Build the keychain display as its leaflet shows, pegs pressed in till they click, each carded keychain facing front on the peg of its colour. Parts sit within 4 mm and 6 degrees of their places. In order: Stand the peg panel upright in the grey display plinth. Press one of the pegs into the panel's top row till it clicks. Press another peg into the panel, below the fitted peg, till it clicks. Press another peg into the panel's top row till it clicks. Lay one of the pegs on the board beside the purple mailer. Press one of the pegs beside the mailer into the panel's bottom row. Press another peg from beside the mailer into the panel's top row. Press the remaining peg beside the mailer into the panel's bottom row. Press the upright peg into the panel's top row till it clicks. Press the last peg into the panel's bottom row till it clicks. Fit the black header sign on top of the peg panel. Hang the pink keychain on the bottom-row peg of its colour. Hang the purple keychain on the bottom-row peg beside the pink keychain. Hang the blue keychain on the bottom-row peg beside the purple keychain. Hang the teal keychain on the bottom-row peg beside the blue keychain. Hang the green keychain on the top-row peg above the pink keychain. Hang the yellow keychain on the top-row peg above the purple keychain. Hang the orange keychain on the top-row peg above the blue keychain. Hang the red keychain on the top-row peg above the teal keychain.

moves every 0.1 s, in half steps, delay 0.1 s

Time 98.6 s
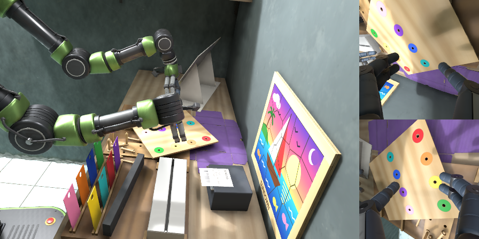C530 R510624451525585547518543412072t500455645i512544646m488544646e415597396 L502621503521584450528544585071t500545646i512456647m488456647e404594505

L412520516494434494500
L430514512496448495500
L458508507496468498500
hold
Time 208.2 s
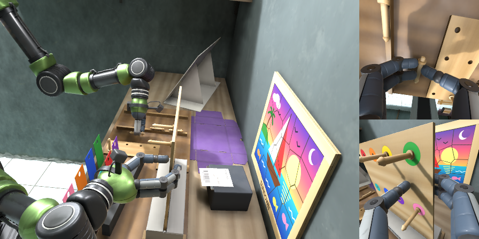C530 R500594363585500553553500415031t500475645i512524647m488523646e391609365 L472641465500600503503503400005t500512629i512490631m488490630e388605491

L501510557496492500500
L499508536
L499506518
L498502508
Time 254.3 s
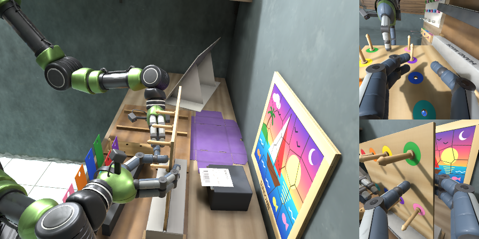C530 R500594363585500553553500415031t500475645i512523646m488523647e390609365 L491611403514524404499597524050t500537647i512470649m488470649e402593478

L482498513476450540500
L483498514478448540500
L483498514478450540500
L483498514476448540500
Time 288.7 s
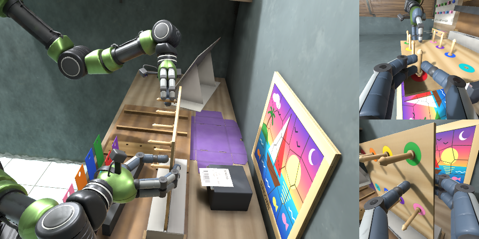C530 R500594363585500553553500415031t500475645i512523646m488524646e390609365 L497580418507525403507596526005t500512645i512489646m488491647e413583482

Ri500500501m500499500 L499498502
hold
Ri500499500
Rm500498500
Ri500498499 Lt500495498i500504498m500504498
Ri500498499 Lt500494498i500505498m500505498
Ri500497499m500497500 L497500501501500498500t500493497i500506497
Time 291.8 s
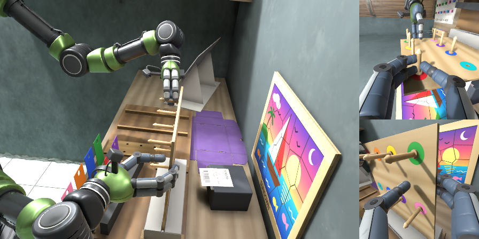C530 R498594364584500554554500416035t500475645i512527648m488527647e389610365 L499580418506525403507597525002t500509643i512490646m488491646e415581482

R493498501i500487496m500488497 L503496504
R500498500i500486496 L500496504
R504498500m500488496 L495498504
R508498502 L492498502
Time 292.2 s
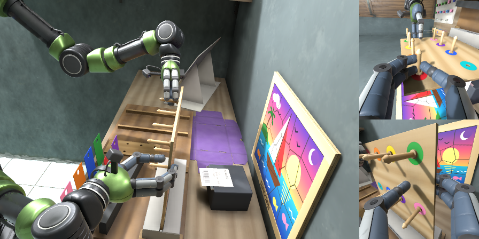C530 R498594363584500554554500416031t500475645i512524647m488523647e389609365 L499580418506525403507597525002t500509644i512490646m488491646e415581482

R505498503i500491497
Ri500494498m500496499
Ri500498499m500499500
Ri500500501m500501501 Lt500483492i500517492m500517492
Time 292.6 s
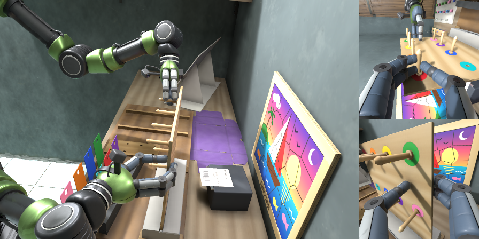C530 R500594363584500554554500416023t500475645i512515644m488516644e390609365 L498580418507525403507597525002t500509644i512490646m488492646e414582482

Ri500502501m500503502 Lt500488495i500514494m500513495
Ri500503501m500506502
Ri500504501m500506502 Lt500483492i500517492m500516492
R495498502i500505501 L496498503t500482491
R490498501 L499498502m500517492
R486498501i500503501 L501498503
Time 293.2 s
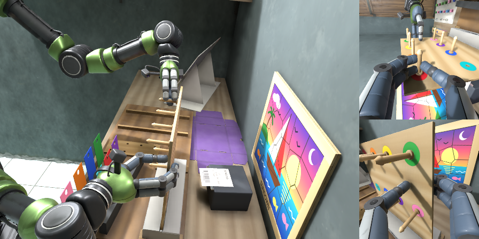C530 R500594363585500553553500415028t500475645i512520646m488522647e390609365 L498580418507525403507597525002t500510644i512490646m488492646e414582482

R483498502i500502501 L505498503
R483496502 L508498502
R483496502 L510498503t500481490i500518491m500518491
R481496501m500498499 L511498501t500478488i500521489m500520489
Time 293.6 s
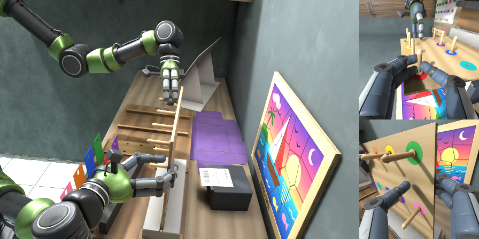C530 R498594364585500553553500415033t500475645i512525647m488525647e389610366 L499580418506525403507597525002t500510644i512490646m488492646e415581482

R481498501i500495498m500496498 L512498502t500475486i500523488m500522488
Ri500493498m500494498 Lt500474485i500524487m500523487
R484498500i500491497m500492497 Lt500473483i500522488
Ri500489497m500490497 L510498503501498498500
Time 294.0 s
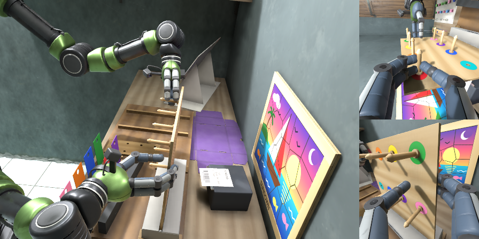C530 R497594364584500554554500416037t500475645i512530648m488529648e389610366 L499580418506525403507597525001t500509644i512490646m488492646e416580482

R491498500i500488496m500489497 L507498504
R501498498i500488496m500489497 L501498503
R508498498i500487496m500489497 L495498504
R514498499 L489498503
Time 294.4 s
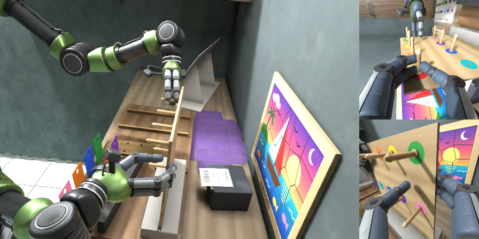C530 R497594364584500554554500416033t500475645i512526647m488525647e389610366 L500580418506525403507596526001t500509643i512490646m488492646e416580482

R513496500i500491498m500493498 L489498503
Ri500495499m500497499
Ri500503501m500504501
Ri500507502m500506502 Lt500479488i500519491m500520490
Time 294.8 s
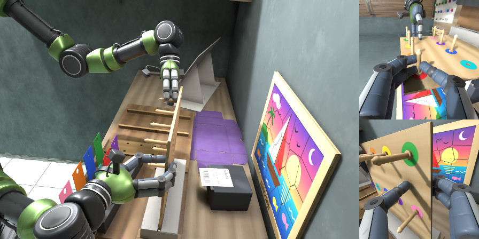C530 R499594363584500554554500416023t500475645i512515644m488516644e390609365 L499580418507525403507596526001t500509643i512490646m488492646e415581482

R499498502t500501500i500507502 L495496502t500482491i500516493m500517492
hold
Rm500502501 Lt500486493i500512495m500513494
Ri500501501 L495498502t500495497i500504498m500504498
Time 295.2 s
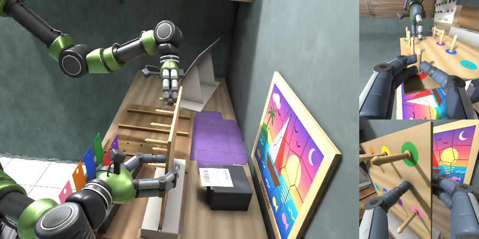C530 R499594363584500553553500416030t500475645i512522646m488522646e390609365 L498580418507525403507596526002t500510644i512490646m488492646e415582482

L494498503t500501500i500499500m500499500
Rt500501500 L493496508t500501500i500498500m500498500
L491496516t500502500i500497500m500497500
L480496541504506493500t500503500i500496500m500496500
Rt500501500 L463502564512514486500t500514501i500488500m500486500
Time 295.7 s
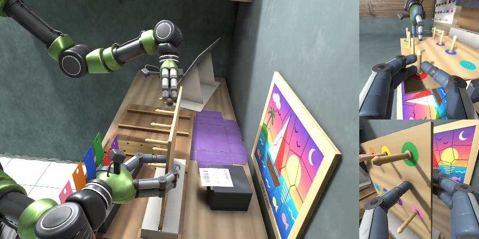C530 R499594363584500553553500416030t500476645i512523647m488523647e390609365 L498580418506525403507596526007t500512644i512487646m488489646e414582483

L443520567523526474500t500522501i500480500m500478500
L428542554534538462500t500528501i500474500m500473500
Rt500501500 L418556538542546452500t500529501i500472500m500471500
L413564530547550450500t500522500i500478500m500477500
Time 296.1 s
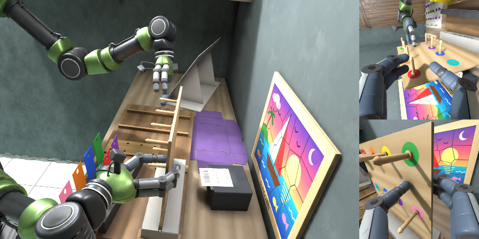C530 R499594363584500553553500416030t500476645i512523647m488523647e390609365 L491582428500534406522592533046t500532645i512469646m488470647e411586486

L411566527550550450500i500486500
L409566526550550450500
L409566526552550451500
L408566523551552452500
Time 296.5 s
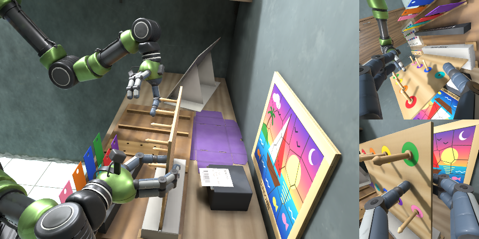C530 R499594363585500553553500415030t500476646i512523647m488523647e390609365 L477594432489559420555571544089t500554645i512448647m488448647e402595484

L410564524551552452500
L410564520551552452500
L414566517551552452500
L420568509551550452500
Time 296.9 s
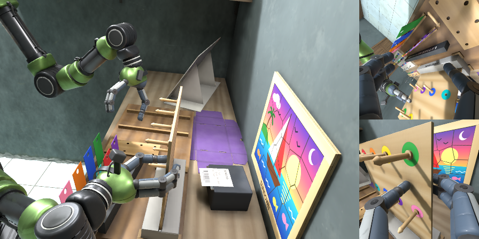C530 R499594363585500553553500415030t500476646i512523647m488523647e390609365 L463605436489581443583540540090t500554645i512447647m488447647e389604482

L438578494550548454500
L455588478546542457500
L476602469535530469500
L489610469521518482500
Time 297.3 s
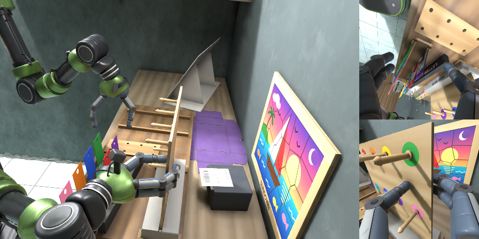C530 R499594363585500553553500415030t500476646i512523647m488523647e390609365 L453617437500595469597508522090t500554645i512447647m488447647e372612481

L500602475509508491500
L501586482
L501554489
L498528495
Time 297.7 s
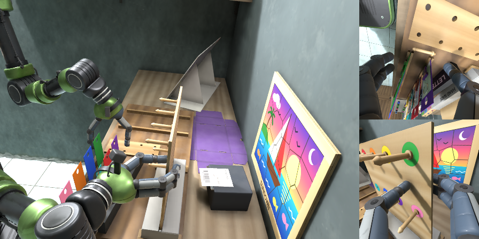C530 R500594363585500553553500415030t500476646i512523647m488523647e390609365 L452633432505597478599498515090t500554645i512447647m488447647e364614483

hold
hold
hold
R494498503500502500500 L498512504497506501500
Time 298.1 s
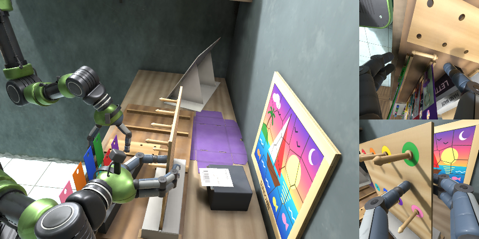C530 R500594363585500553553500415030t500476646i512523647m488523647e390609365 L452637432506597478599498515090t500554645i512447647m488447647e363615483

R491498504t500499500 L498522504496510500500
R486498504500504500500t500499500 L497530505495512502500
R486498506500504500500 L496528503496510500500
R484498505500506500500 L497522501
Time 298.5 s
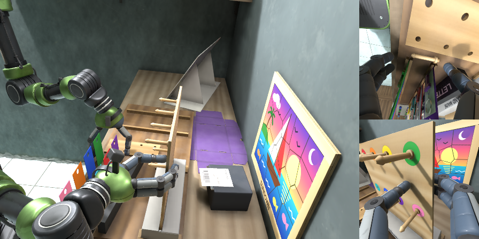C530 R499594363585500553553500415030t500476646i512523647m488523647e389610366 L452640432504597476599498511090t500554645i512447647m488447647e362615484

R484500505 L498516499498504499500
Rt500501500 L498510499
hold
hold
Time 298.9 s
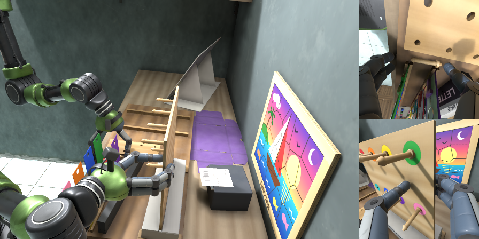C530 R497594364586500550550500414030t500476646i512523647m488523647e386611367 L452643432504597475600498508090t500554645i512447647m488447647e361615485

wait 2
L495498502500498500500t500497500i500502500m500502500
L490498501t500488500i500511500m500510500
L487498502500496500500t500487500i500512500m500511500
L486498501500496500500t500488500i500512500m500511500
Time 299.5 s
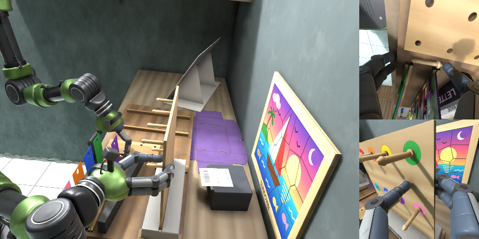C530 R497594364586500550550500414030t500476646i512523647m488523647e386611367 L452643431504597475600498508084t500551645i512450647m488450647e360616485

L486500501500494500500t500497500i500502500m500502500
L486500501t500497500i500501500m500501500
L486500501498496499500t500496500i500503500m500503500
L487500502498496499500
